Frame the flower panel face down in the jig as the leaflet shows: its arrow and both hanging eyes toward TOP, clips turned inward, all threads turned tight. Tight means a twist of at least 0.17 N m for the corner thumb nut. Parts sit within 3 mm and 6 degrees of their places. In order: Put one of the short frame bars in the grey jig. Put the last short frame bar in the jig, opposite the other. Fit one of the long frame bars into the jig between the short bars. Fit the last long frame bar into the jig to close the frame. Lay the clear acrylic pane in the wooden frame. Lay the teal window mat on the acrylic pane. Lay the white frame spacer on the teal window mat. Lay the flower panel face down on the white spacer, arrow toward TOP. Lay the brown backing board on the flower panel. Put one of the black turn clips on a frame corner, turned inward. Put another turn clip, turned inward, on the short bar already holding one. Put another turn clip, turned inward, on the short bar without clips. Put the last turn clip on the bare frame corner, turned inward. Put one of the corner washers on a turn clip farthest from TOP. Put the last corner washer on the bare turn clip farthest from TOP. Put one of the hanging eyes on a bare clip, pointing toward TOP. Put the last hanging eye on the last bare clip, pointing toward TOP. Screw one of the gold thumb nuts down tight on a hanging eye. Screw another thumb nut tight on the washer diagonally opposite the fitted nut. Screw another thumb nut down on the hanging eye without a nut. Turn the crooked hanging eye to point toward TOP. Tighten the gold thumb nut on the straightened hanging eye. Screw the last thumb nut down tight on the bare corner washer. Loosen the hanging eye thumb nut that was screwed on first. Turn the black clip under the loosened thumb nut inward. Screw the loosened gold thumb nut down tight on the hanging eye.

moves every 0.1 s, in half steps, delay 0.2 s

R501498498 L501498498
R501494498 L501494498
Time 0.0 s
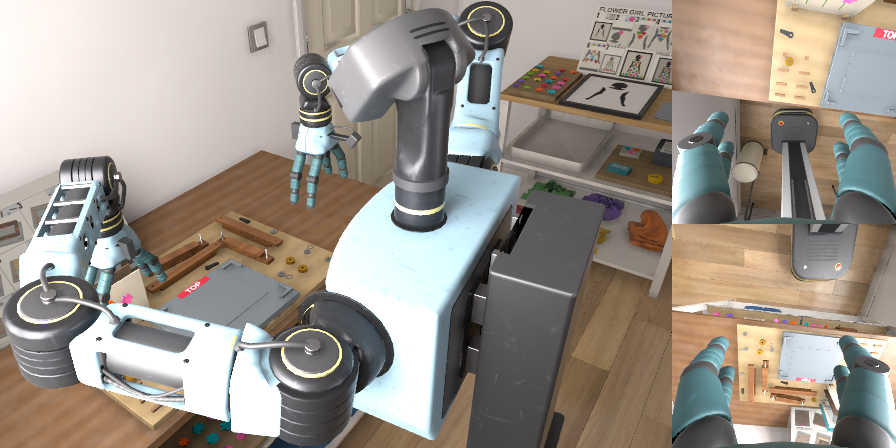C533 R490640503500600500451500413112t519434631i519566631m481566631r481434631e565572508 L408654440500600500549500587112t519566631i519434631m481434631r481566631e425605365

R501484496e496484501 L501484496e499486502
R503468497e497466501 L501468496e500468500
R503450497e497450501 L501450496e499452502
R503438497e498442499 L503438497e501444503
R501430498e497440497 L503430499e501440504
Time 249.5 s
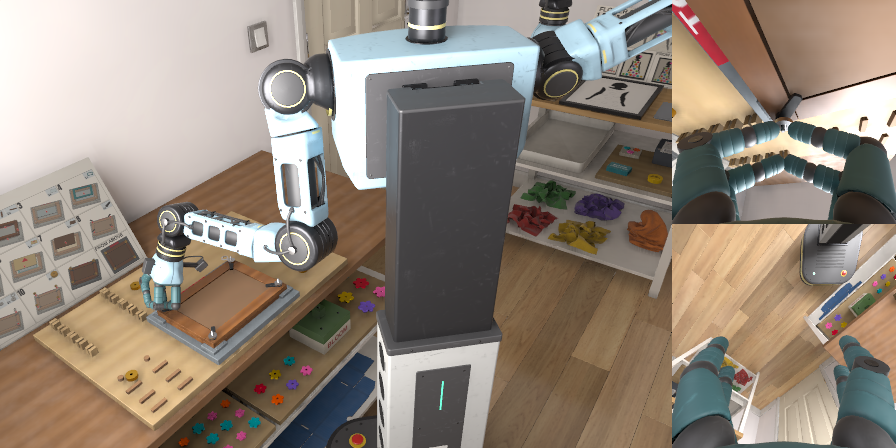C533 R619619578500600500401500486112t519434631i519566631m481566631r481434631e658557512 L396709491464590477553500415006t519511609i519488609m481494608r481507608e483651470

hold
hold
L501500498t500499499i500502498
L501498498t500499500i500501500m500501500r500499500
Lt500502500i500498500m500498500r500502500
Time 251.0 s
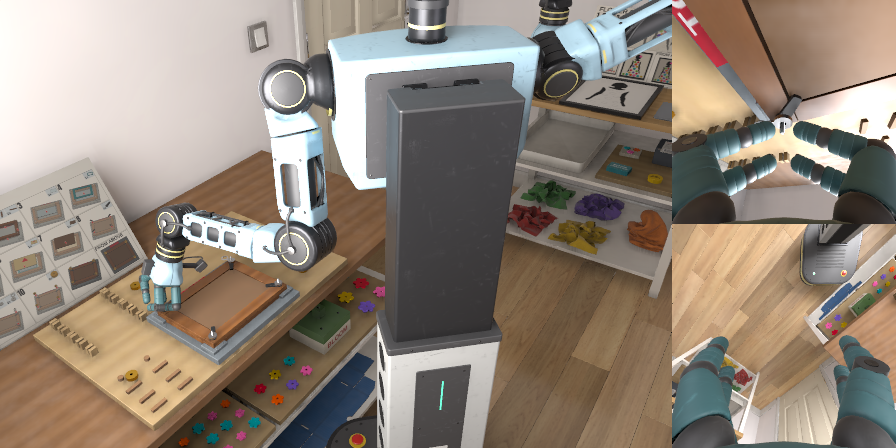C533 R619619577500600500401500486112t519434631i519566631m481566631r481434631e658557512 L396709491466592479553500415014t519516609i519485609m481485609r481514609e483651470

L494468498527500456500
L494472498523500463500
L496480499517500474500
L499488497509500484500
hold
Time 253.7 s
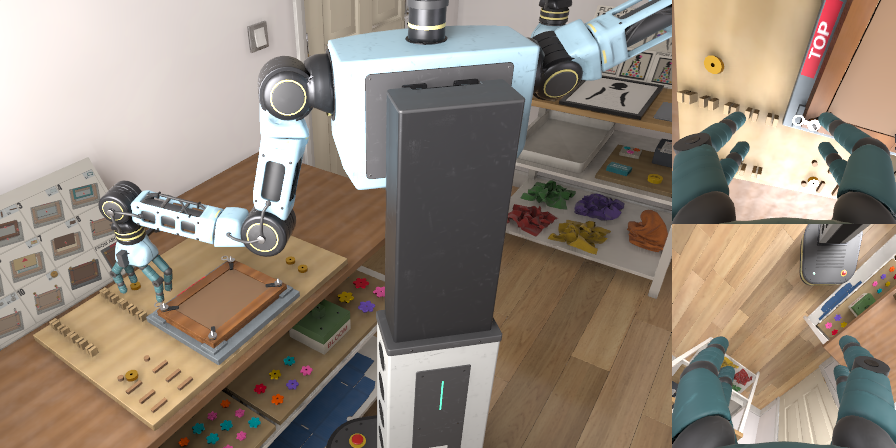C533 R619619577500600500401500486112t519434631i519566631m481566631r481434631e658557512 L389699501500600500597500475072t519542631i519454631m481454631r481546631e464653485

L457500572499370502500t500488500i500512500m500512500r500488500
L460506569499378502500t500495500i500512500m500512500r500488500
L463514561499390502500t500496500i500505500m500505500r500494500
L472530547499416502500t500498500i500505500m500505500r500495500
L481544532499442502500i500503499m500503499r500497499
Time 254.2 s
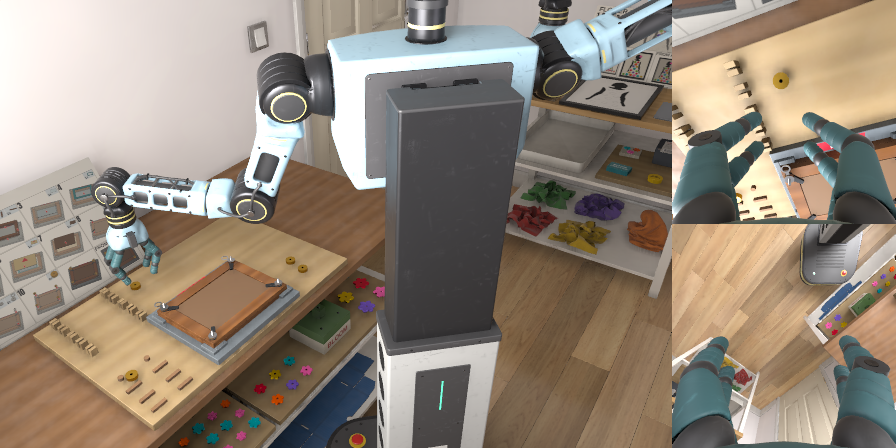C533 R619619578500600500401500486112t519434631i519566631m481566631r481434631e658557512 L380700517501600500576499565040t519527631i519471631m481471631r481529631e456648508

L491548516499470502500t500495499i500509498m500509498r500491498
L496540505t500498500i500503500m500503500r500497500
L500524500501496503500t500495499i500507499m500507499r500493499
Lt500502501i500498501m500498501r500502501
hold
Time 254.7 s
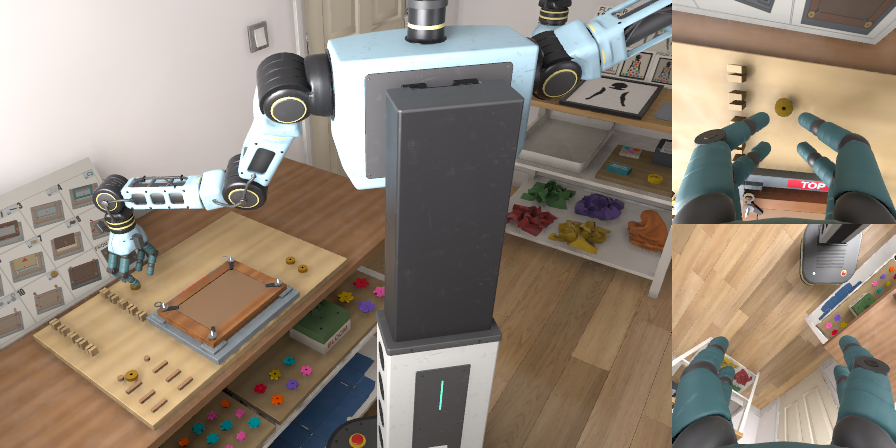C533 R619619578500600500401500486112t519434631i519566631m481566631r481434631e658557512 L376709523501600500549500587029t519522631i519477630m481477630r481523630e451644514

L501500498
hold
hold
L499506497
L499512497
L501524496
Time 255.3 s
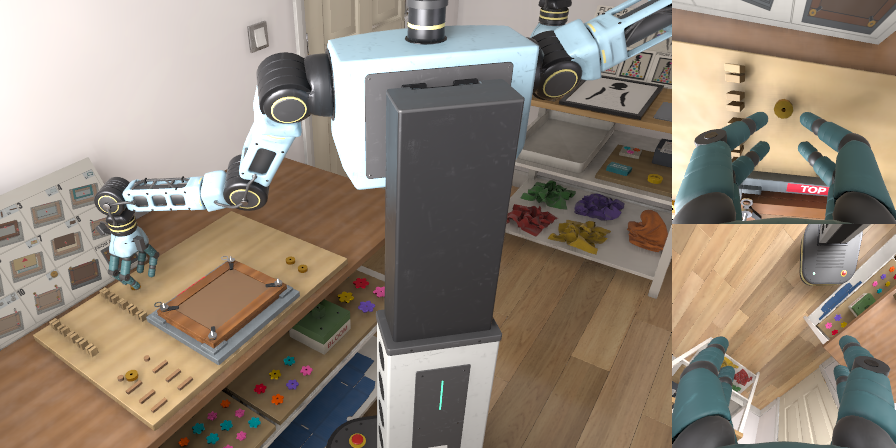C533 R619619578500600500401500486112t519434631i519566631m481566631r481434631e658557512 L377710523500600500549500587032t519524631i519476631m481476631r481524631e452644514

L501530496
L501532496
L501526498
L501518498
L501510498
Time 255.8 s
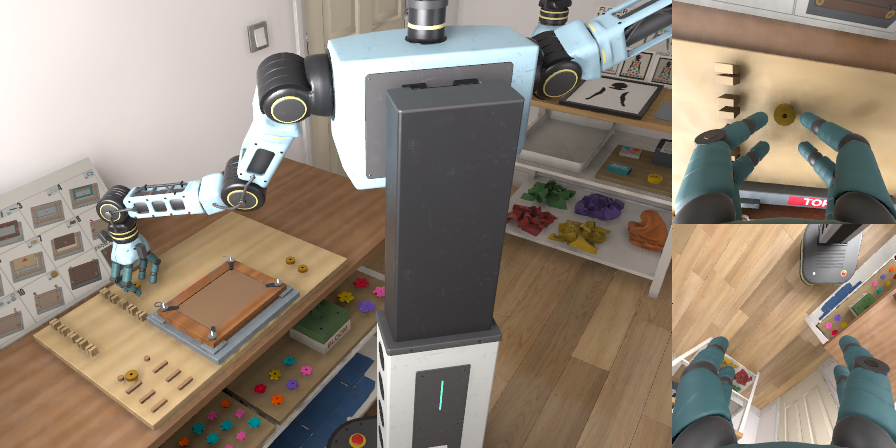C533 R619619578500600500401500486112t519434631i519566631m481566631r481434631e658557512 L377715523500600500549500587032t519524631i519476631m481476631r481524631e450644513

hold
hold
hold
Lt500494500i500505500m500505500r500495500
hold
Li500505500m500505500r500495500
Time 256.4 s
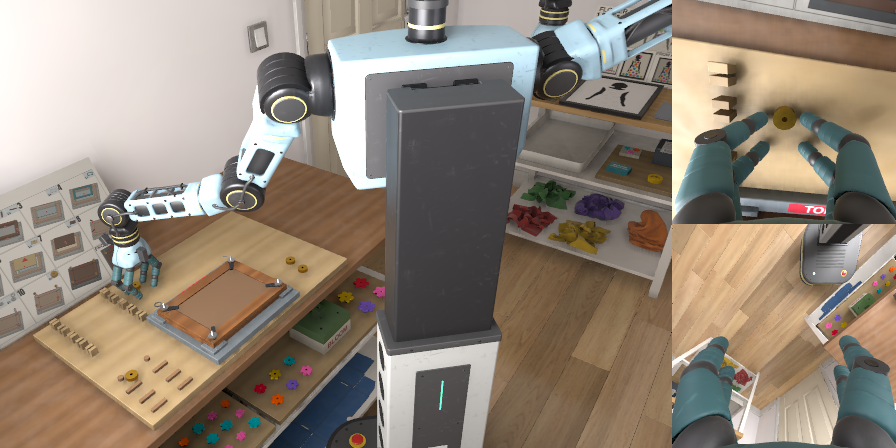C533 R619619578500600500401500486112t519434631i519566631m481566631r481434631e658557512 L377717523500600500549500587032t519524631i519476631m481476631r481524631e450644512

Lt500493499i500505500m500505500r500495500
Lt500493499i500505500m500505500r500495500
Lt500498500i500501500m500505500r500495500
Lm500505500r500495500
Lm500505500r500495500
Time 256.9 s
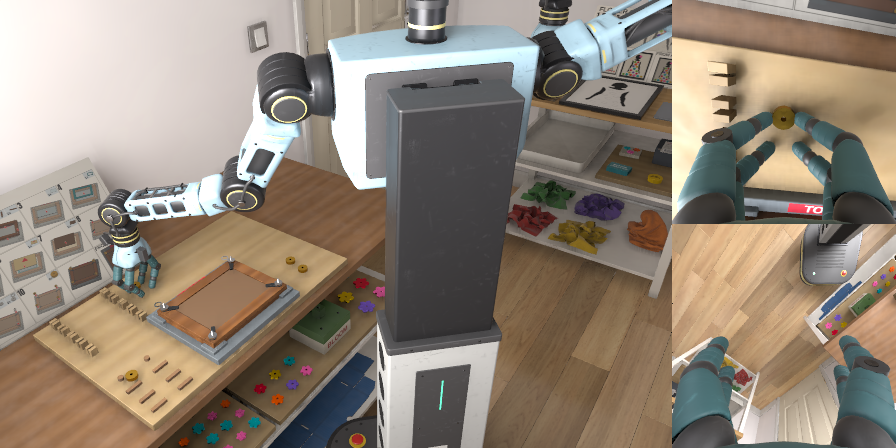C533 R619619578500600500401500486112t519434631i519566631m481566631r481434631e658557512 L377717523500600500549500587020t519518632i519481632m481484631r481516631e450644512

Lm500505500r500495500
Lm500505500r500495500
Lm500505500r500495500
Lm500505500r500495500
Lt500498499i500502499m500501499r500499499
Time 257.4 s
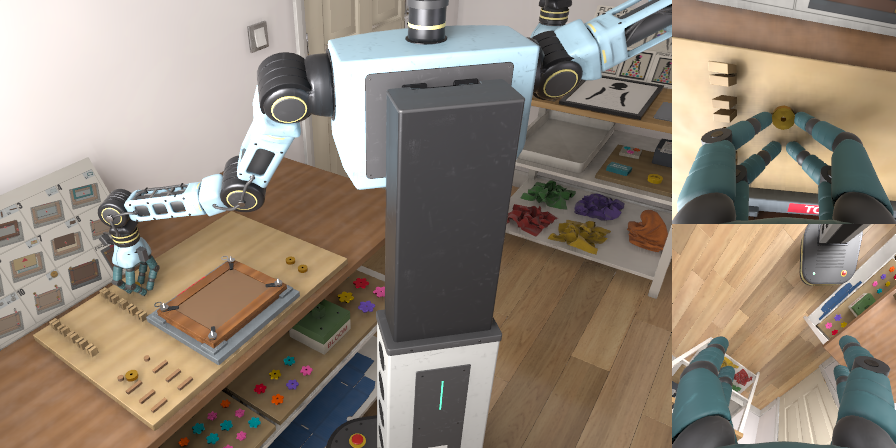C533 R619619578500600500401500486112t519434631i519566631m481566631r481434631e658557512 L377717523500600500549500587021t519518632i519480632m481491631r481509631e450644512

Lt500491497i500512496m500509495r500491495
Lt500485494i500522491m500518490r500482490
Lt500482492i500528487m500523486r500477486
hold
Lm500521487
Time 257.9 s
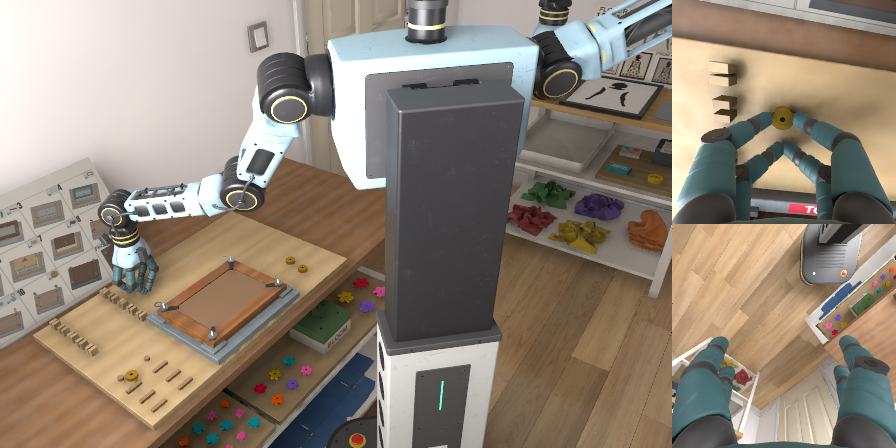C533 R619619578500600500401500486112t519434631i519566631m481566631r481434631e658557512 L377717523500600500549500587018t519515631i519481631m481494630r481505630e450644512

Lr500479487
Lt500485494
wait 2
L501492498
L501482498500496500500
L501460498500484500500
L503442497500470500500
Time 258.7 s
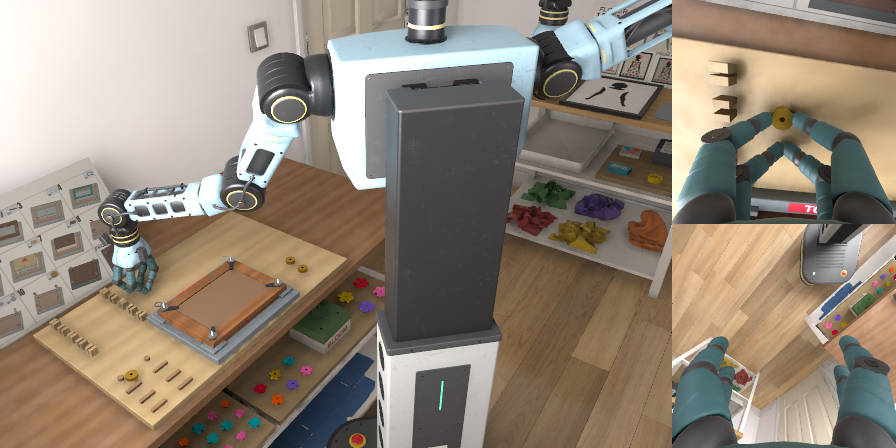C533 R619619578500600500401500486112t519434631i519566631m481566631r481434631e658557512 L377716523500600500549500587017t519515630i519481631m481495630r481505630e450644512

L512428489500452500500
L524426478500440500500
L549440459501430498500
L570460441499424497500
L591480423499422497500
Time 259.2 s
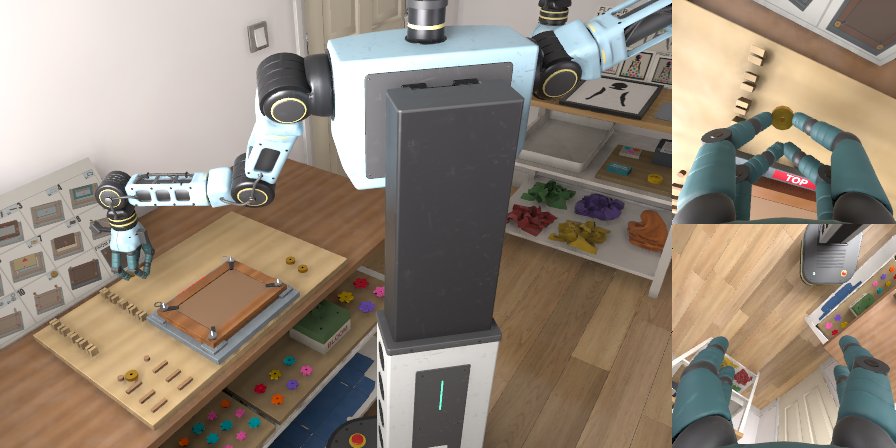C533 R619619578500600500401500486112t519434631i519566631m481566631r481434631e658557512 L379703521499600500521500598017t519515630i519481631m481495630r481505630e455644517

L603492412499424497500
L602500414499430497500
L588504424499440497500
L565506444499456497500
L542506463499470497500
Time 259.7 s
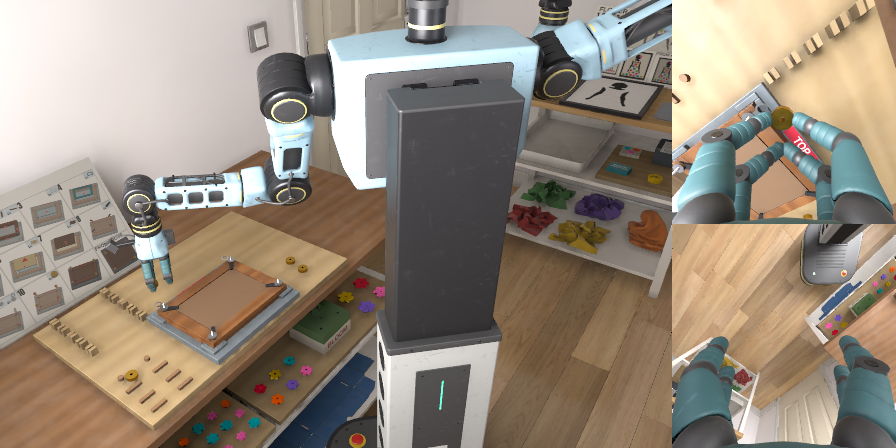C533 R619619577500600500401500486112t519434631i519566631m481566631r481434631e658557512 L399699504499600501466499594017t519515630i519481631m481495630r481505630e472646521

L521506480
hold
hold
hold
hold
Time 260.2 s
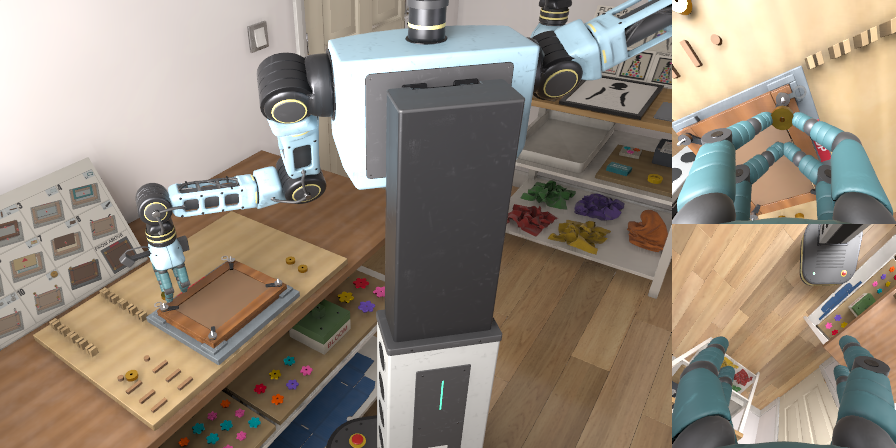C533 R619619578500600500401500486112t519434631i519566631m481566631r481434631e658557512 L406701498500600500450500587017t519515630i519481631m481495630r481505630e479646522

Le501504492
Le506514475
Le511522455
L499500497e513522449
Le508514463
hold
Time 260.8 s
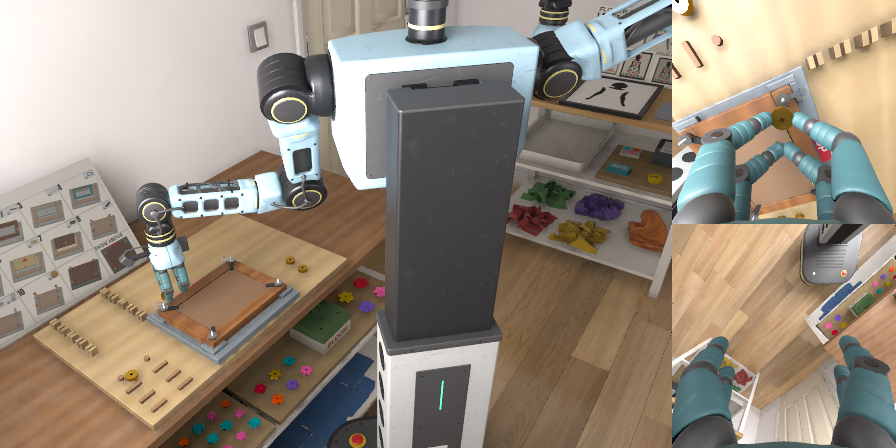C533 R619619578500600500401500486112t519434631i519566631m481566631r481434631e658557512 L406700498500600500450500587017t519515630i519481631m481495630r481505630e479648518

hold
hold
hold
hold
hold
L497500497
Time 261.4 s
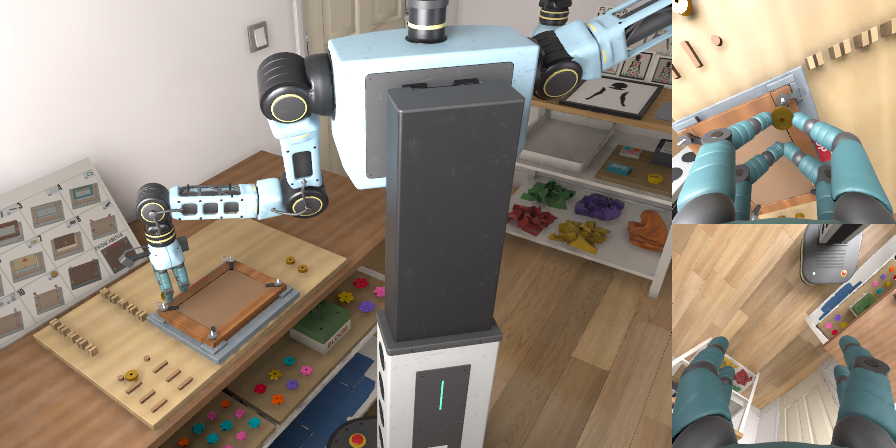C533 R619619578500600500401500486112t519434631i519566631m481566631r481434631e658557512 L406701498500600500450500587017t519515630i519481631m481495630r481505630e480650514

L495502496t500485494i500528486
L493504496
L492506493
L490506492
L490506492
L491508495
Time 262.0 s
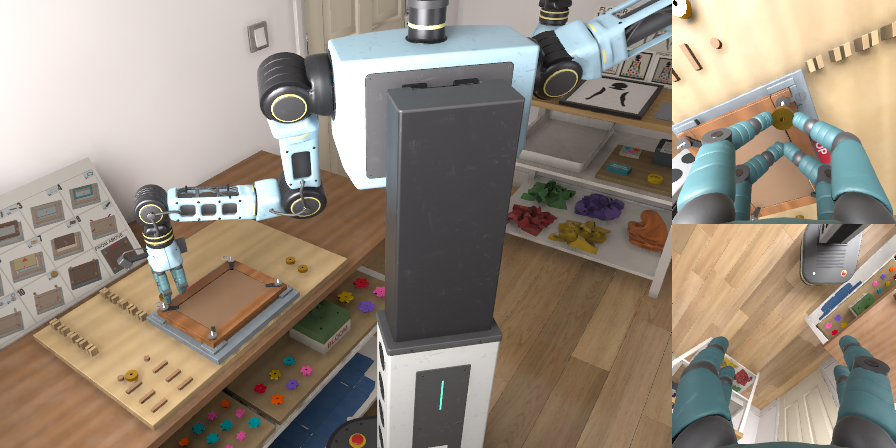C533 R619619578500600500401500486112t519434631i519566631m481566631r481434631e658557512 L405702498500600500450500587017t519515631i519482631m481495630r481505630e479650513

L495510496
L497510497
L499510497
L499510497
L501512498
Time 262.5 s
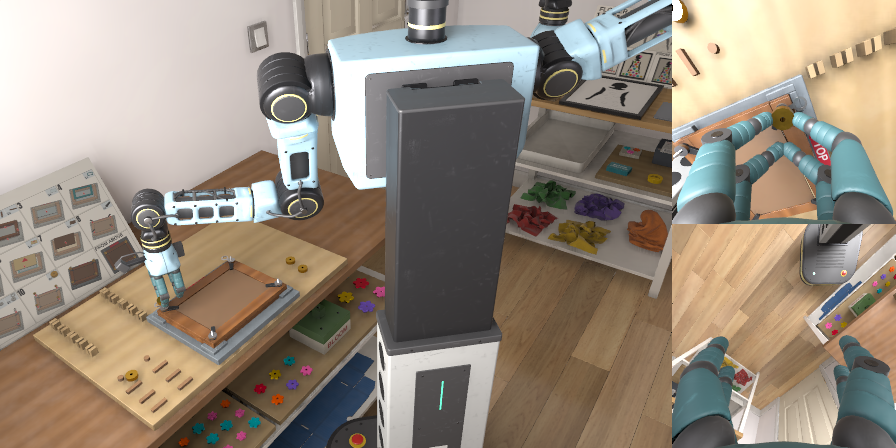C533 R619619578500600500401500486112t519434631i519566631m481566631r481434631e658557512 L404704497500600500450500587017t519515631i519482631m481495630r481505630e478650513

L501512498
L501510498
hold
hold
L501502490500548500500
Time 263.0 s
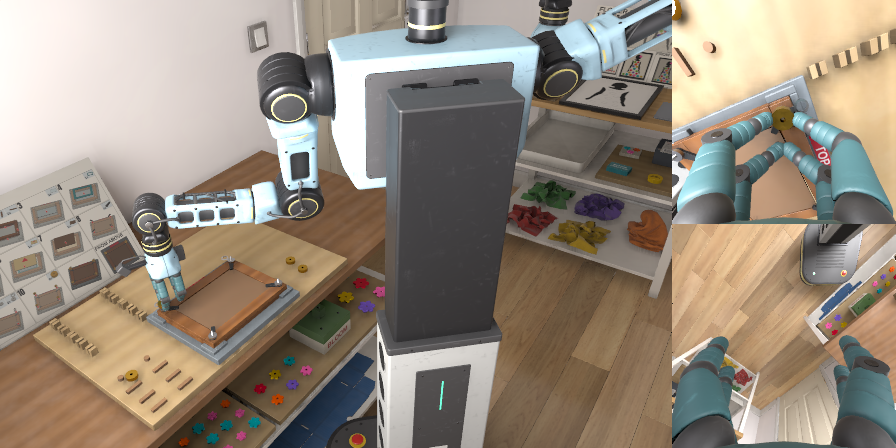C533 R619619578500600500401500486112t519434631i519566631m481566631r481434631e658557512 L404706497500600500450500587017t519515631i519482631m481495630r481505630e478650513

L504502482500596500500
L503502478500632500500
L500502475500642500500
L496502475501644498500
L491502476501644498500e492510398
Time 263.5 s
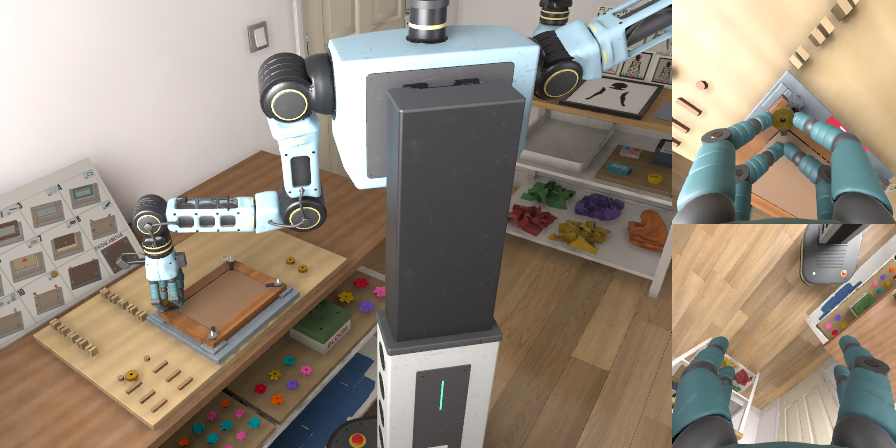C533 R619619578500600500401500486112t519434631i519566631m481566631r481434631e658557512 L404706495499600500502500600017t519515631i519482631m481495630r481505630e480652505

L486502479501644498500
L483502482500644500500
L479502487501644498500
L477502492501644498500
L476502496501644498500
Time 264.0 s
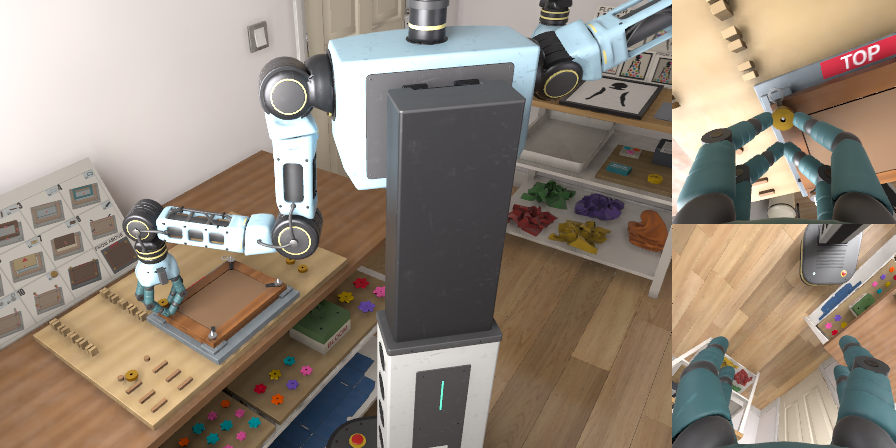C533 R619619577500600500401500486112t519434631i519566631m481566631r481434631e658557512 L402706490499600499589501545017t519515631i519482631m481495630r481505630e478654484

L477502501502644501500
L479504506502642501500
L480504510501642498500
L484502516501642498500
L487502519501642498500
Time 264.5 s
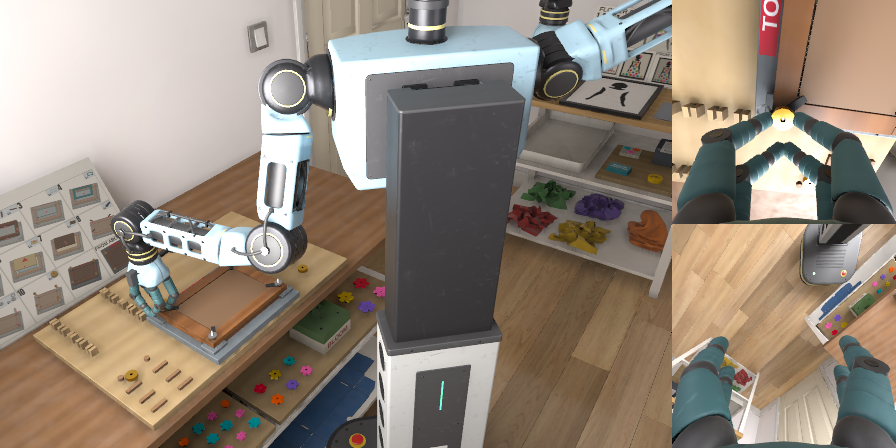C533 R619619577500600500401500486112t519434631i519566631m481566631r481434631e658557512 L397706491499600500575500434017t519515631i519482630m481495630r481505630e468648463

L491502520500642500500
L497502522500642500500
L501502522500644500500e459460463
L506502521501644498500e461460466
L511502518503642499500
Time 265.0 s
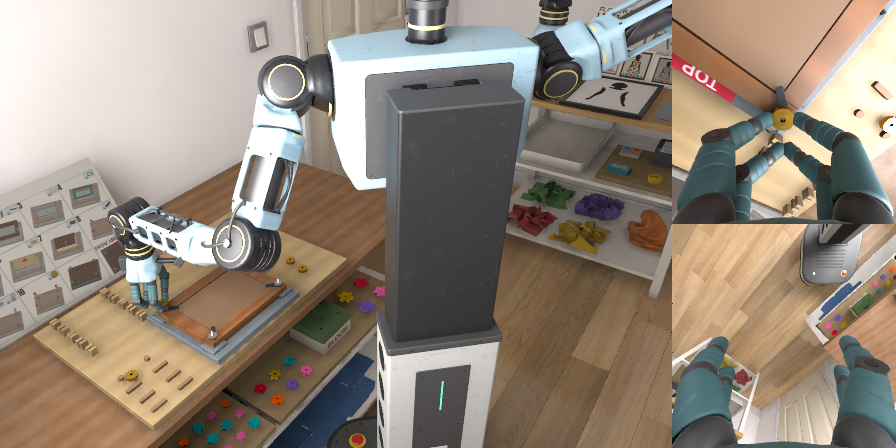C533 R619619577500600500401500486112t519434631i519566631m481566631r481434631e658557512 L395706495500600499488499401017t519515631i519482630m481495630r481505630e459642454

L516502516502642501500
L519502513502642501500
L521502507500642500500
L522502503500642500500e466450474
L523502499501642498500e470450477
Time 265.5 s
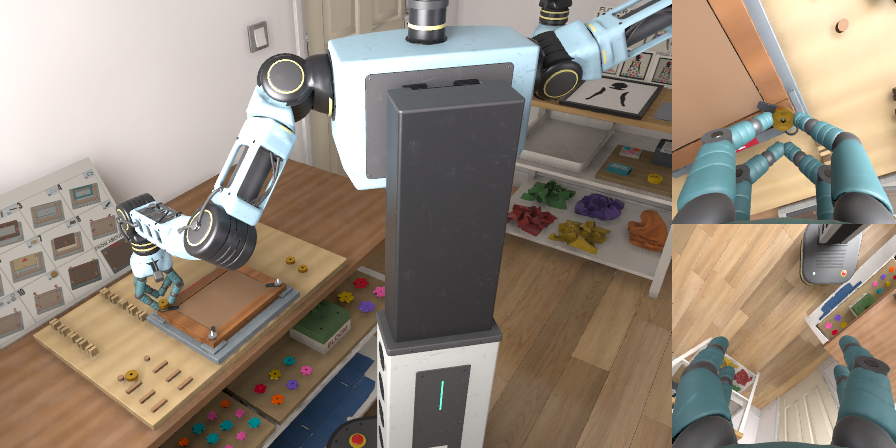C533 R619619577500600500401500486112t519434631i519566631m481566631r481434631e658557512 L398706499499600500403499475017t519516631i519482630m481495630r481505630e448630446

L523502493501644498500
L520502490501636498500
L514502490502594501500i501526487
L506502494502548501500
hold
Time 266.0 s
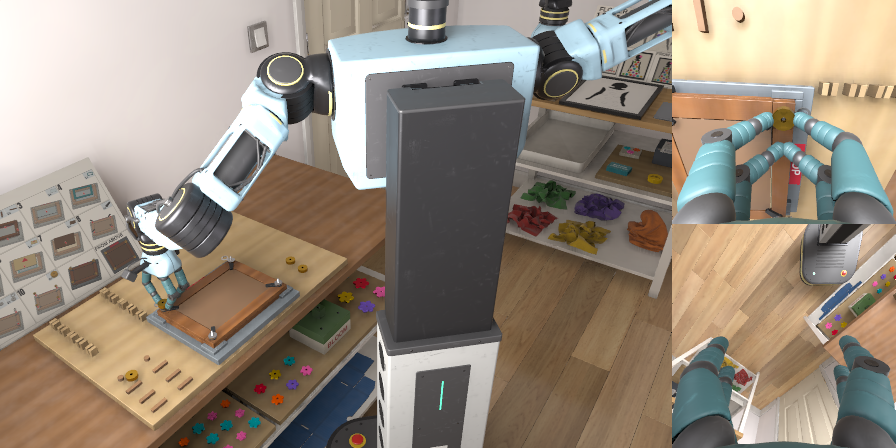C533 R619619577500600500401500486112t519434631i519566631m481566631r481434631e658557512 L403706498500600500427500568017t519516631i519483630m481495630r481505630e442618441

hold
hold
L500500500500500500500i501526488
hold
hold
hold
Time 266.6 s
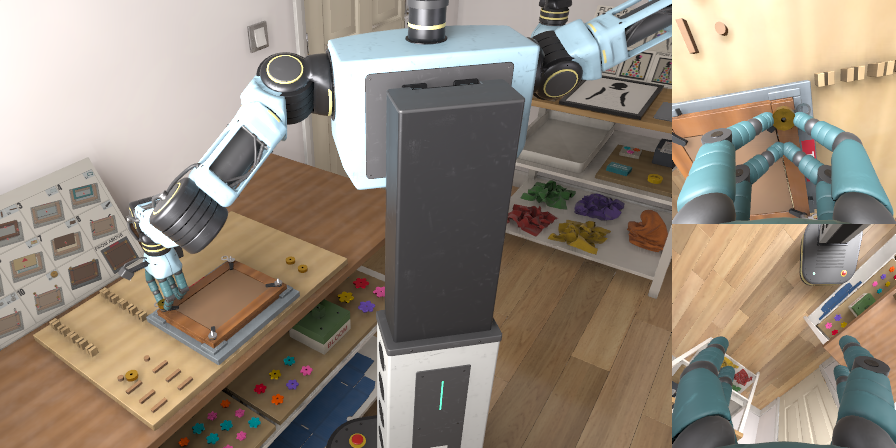C533 R619619577500600500401500486112t519434631i519566631m481566631r481434631e658557512 L403706498500600500432500573017t519516631i519483630m481495630r481505630e441617441

L498502499500494500500t500486495i501522491m500518490r500482490
L497502501501484498500t500494498i500510497m500508496r500492496
L492502504501446498500t500501500i500499500m500499500r500501500
L485502508500406500500t500503500i500497500m500496500r500504500
L479502508500372500500t500504500i500495500m500494500r500506500
L477502505502358501500t500507500i500492500m500486501r500514501e537560523
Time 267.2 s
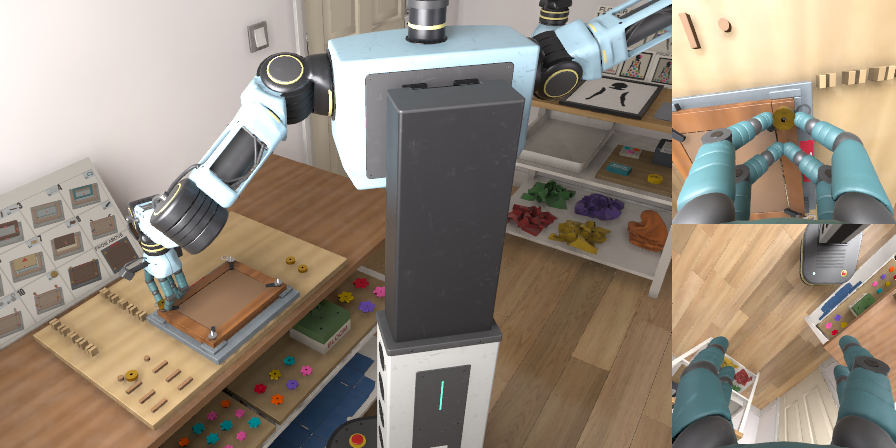C533 R619619577500600500401500486112t519434631i519566631m481566631r481434631e658557512 L403706498500600500425500566019t519517631i519482630m481494630r481506630e442618441

L477500501502354501500i500492500m500486501r500514501e540560526
L478500497500356500500t500501500i500497500e541558528
L480500491500356500500i500503500
L481500487497356501500
L485500482497356501500
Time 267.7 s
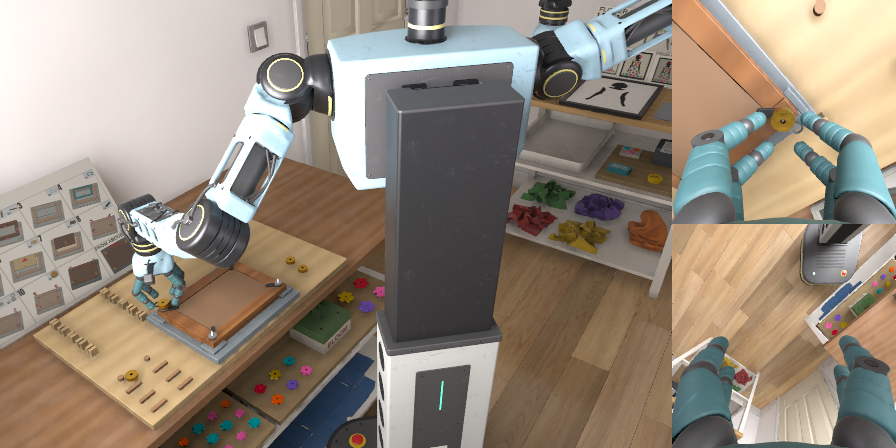C533 R619619577500600500401500486112t519434631i519566631m481566631r481434631e658557512 L398706499500600501404501471035t519525631i519473631m481479631r481521631e449630446

L488500479498356499500
L494500479500356500500e546546539
L499500477500356500500e549544544
L504500476499356502500
L508500477497356501500
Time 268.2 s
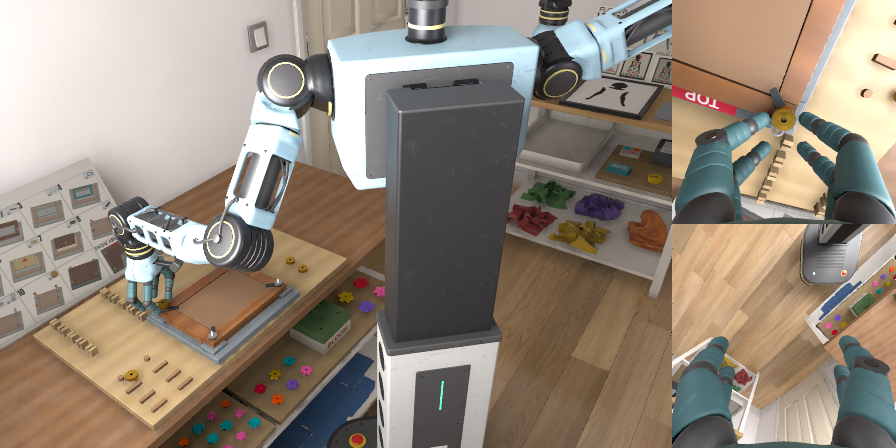C533 R619619577500600500401500486112t519434631i519566631m481566631r481434631e658557512 L395706495500600500482500402029t519523631i519477631m481477631r481523631e457640453

L513502481498356499500
L516500484500356500500
L519500487500356500500
L522500490498356499500t500495500i500504500m500504500r500495500
L522500497498356499500
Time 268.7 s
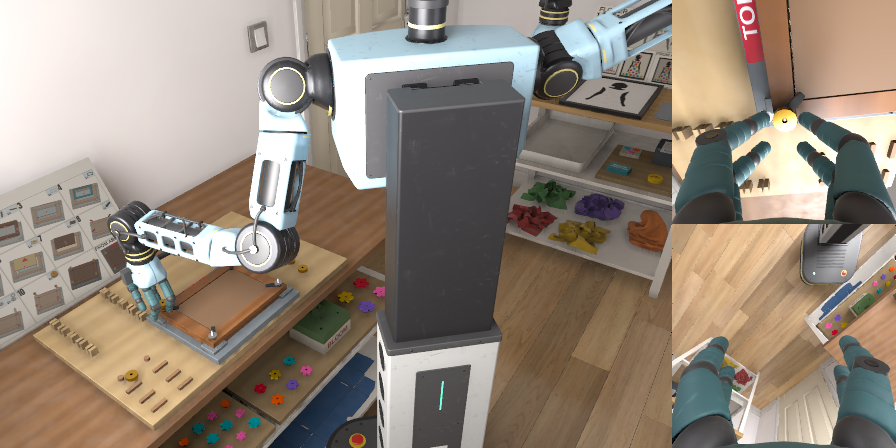C533 R619619577500600500401500486112t519434631i519566631m481566631r481434631e658557512 L396706491500600501579500439029t519523631i519478631m481477631r481523631e468648464

L523502501498356499500t500495500m500504500
L521500507497356501500t500499500i500504500m500504500r500495500
L519500513498356499500i500501500m500504500
L516500516498356499500i500499500m500504500r500495500
L511500518498356499500m500504500r500495500
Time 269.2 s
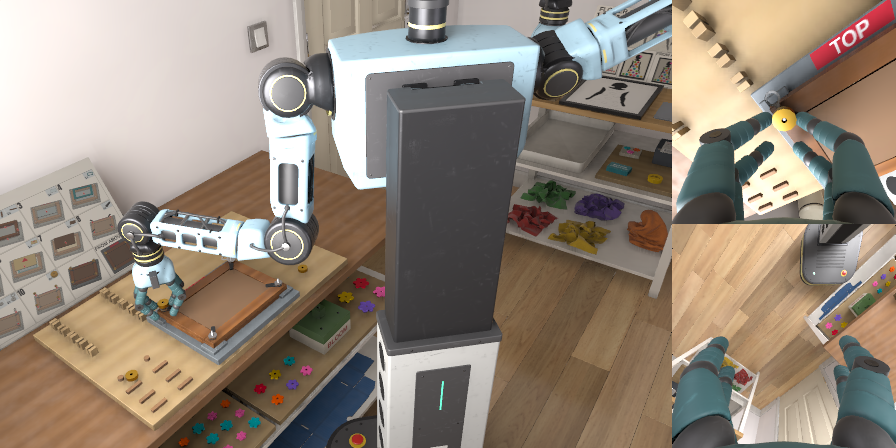C533 R619619577500600500401500486112t519434631i519566631m481566631r481434631e658557512 L402706490500600501590499543022t519519631i519481631m481481631r481518631e477653480

L508500521498356499500m500504500
L503500522497364501500m500504500r500495500
L499500515497404501500m500504500r500495500
Lm500504500r500495500
Lm500504500r500495500
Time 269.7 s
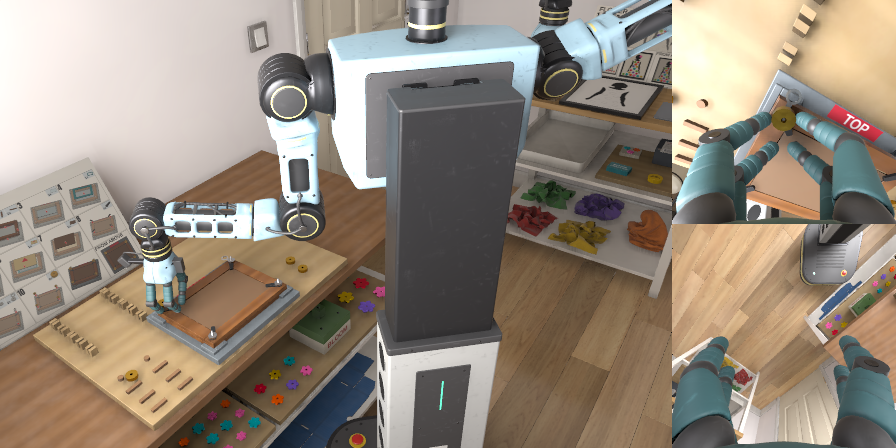C533 R619619578500600500401500486112t519434631i519566631m481566631r481434631e658557512 L404706494501600501504499600023t519519631i519480631m481487631r481511631e480653501

L499500497500498500500m500504500r500496500
Lm500504500
Lm500503500r500499500
L498498493500532500500t500493497i500510497m500509495r500490495
L496500486500578500500t500486495i500520493m500518490r500481489
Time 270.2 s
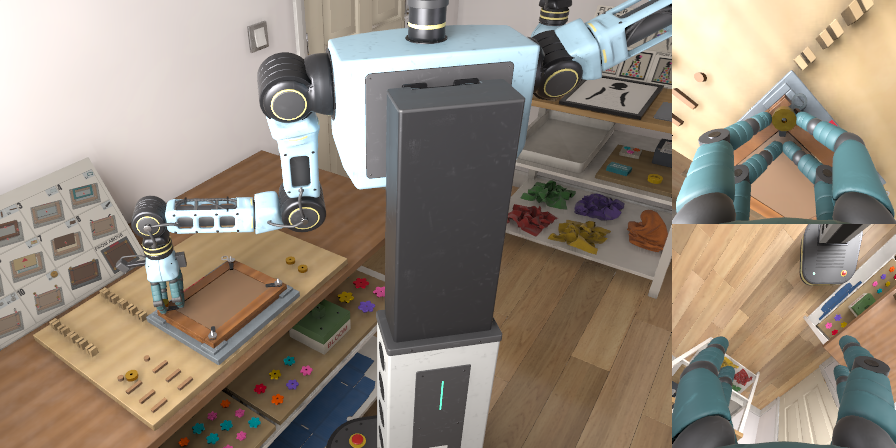C533 R619619577500600500401500486112t519434631i519566631m481566631r481434631e658557512 L404706495500600500482500598023t519519631i519480631m481492631r481506631e480652505

L494500479500620500500t500483493i500525489m500524485r500475484
L493500477500638500500m500523486r500476485
L489498477502644501500
L484500480502646501500
L480500485503646499500
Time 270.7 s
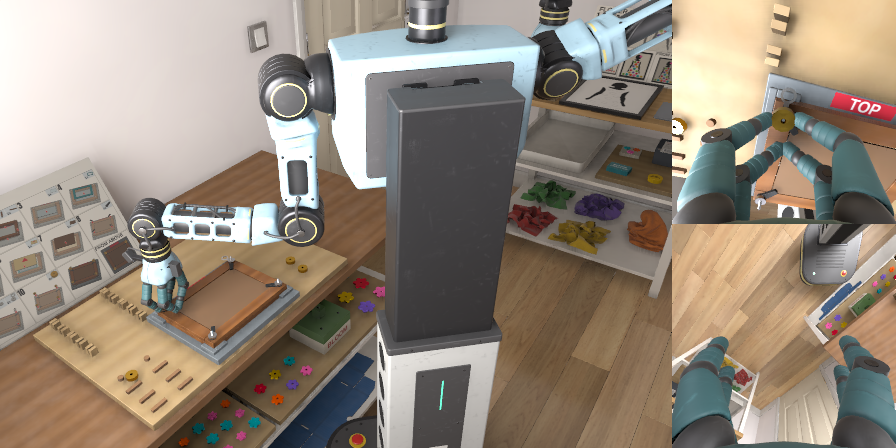C533 R619619577500600500401500486112t519434631i519566631m481566631r481434631e658557512 L404706492500600499549501587017t519516630i519483630m481494630r481504630e480654494

L477500488502646501500
L475498494502646501500
L475500498502646501500
L475500504501646498500
L478500510501644498500
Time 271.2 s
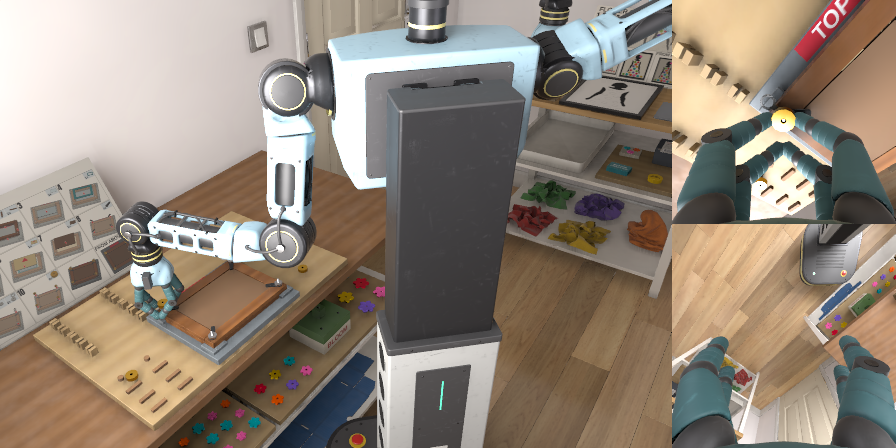C533 R619619577500600500401500486112t519434631i519566631m481566631r481434631e658557512 L399706490500600499600500496017t519516630i519483630m481494630r481504630e475652475

L480498515501646498500
L485500518503646499500
L489500520503644499500
L495500522503644499500
L499498521502644501500
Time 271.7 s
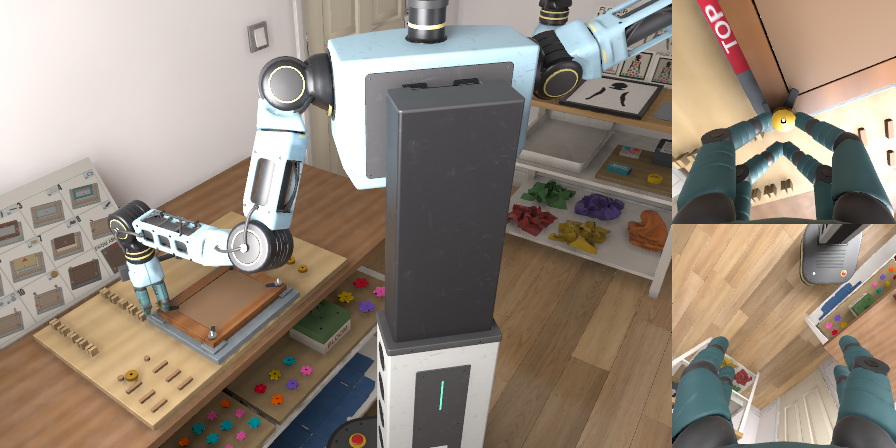C533 R619619577500600500401500486112t519434631i519566631m481566631r481434631e658557512 L395706492500600499541499409017t519516630i519483630m481494630r481504630e464646460

L506500521502644501500e459460463
L510500520500644500500e461460466
L515500518501644498500e459458470
L518498515501644498500e459454470
L520498509501644498500e463450471
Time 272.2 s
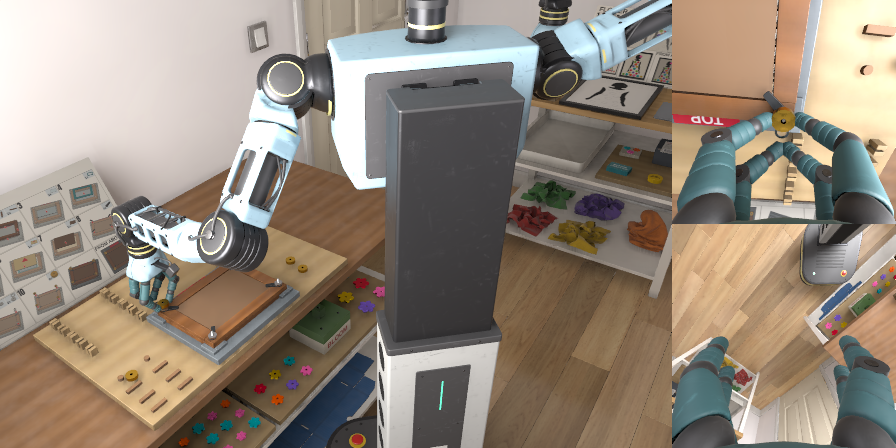C533 R619619577500600500401500486112t519434631i519566631m481566631r481434631e658557512 L396707497499600500438499421017t519516630i519483630m481494630r481504630e454637450

L522500505500644500500
L523500499500644500500
L523500495500646500500
L523500489501644498500
L516500489501614498500e478456484
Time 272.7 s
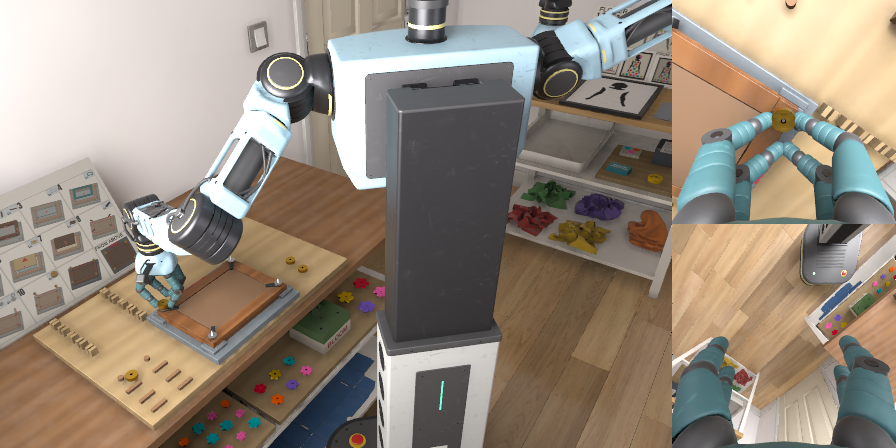C533 R619619577500600500401500486112t519434631i519566631m481566631r481434631e658557512 L401707499500600499404500530017t519516630i519483630m481494630r481504630e444623443

L509498492501566498500
hold
L501500498502506501500
hold
hold
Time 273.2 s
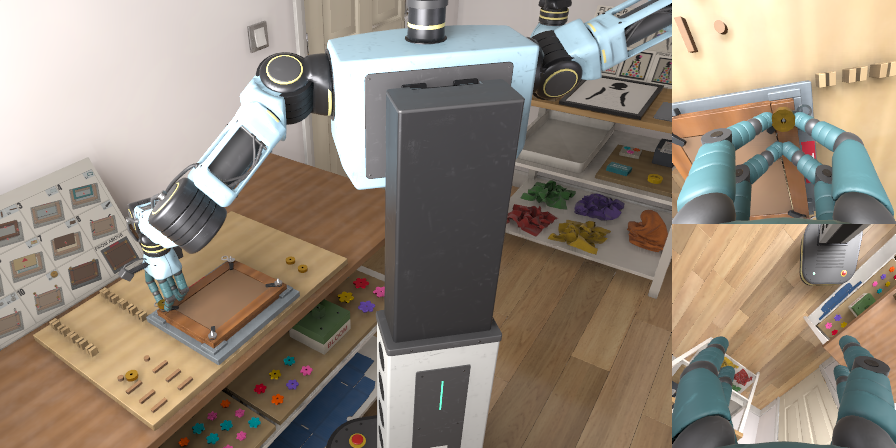C533 R619619577500600500401500486112t519434631i519566631m481566631r481434631e658557512 L403707498500600500431501573017t519516630i519483630m481494630r481504630e441617441

L501500498500498500500t500486494m500522487r500478486
L498500499500496500500t500493498i500511496m500511495r500489495
L498500499500486500500t500501500i500499500m500499500r500501500
L492498504500450500500t500502500i500498500m500498500r500502500
L487500506500410500500t500504500i500496500m500496500r500504500
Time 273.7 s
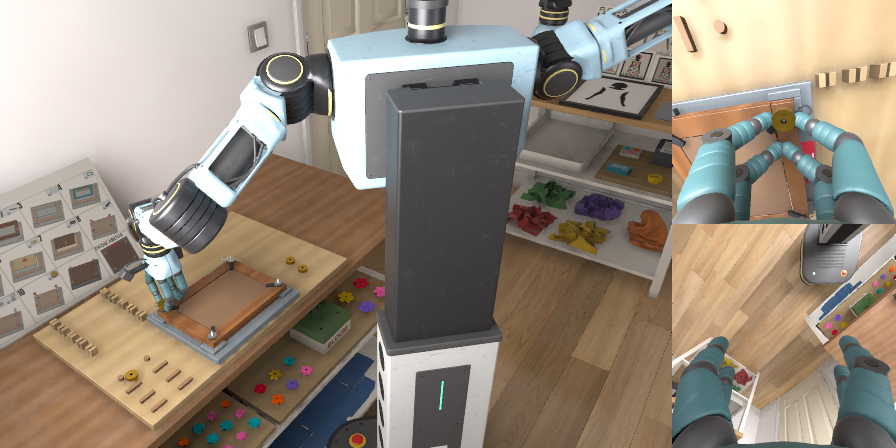C533 R619619577500600500401500486112t519434631i519566631m481566631r481434631e658557512 L403707498500600500431500572018t519516630i519482630m481493630r481505631e441618441

L483500507500378500500t500507500i500492500m500487500r500514500
L479500506500364500500t500508500i500491500m500487500r500515500
L478498501500360500500t500503500i500495500m500489500r500513500e536556525
L478498497500358500500t500499500i500502500e539556528
L480500491500358500500e541554528
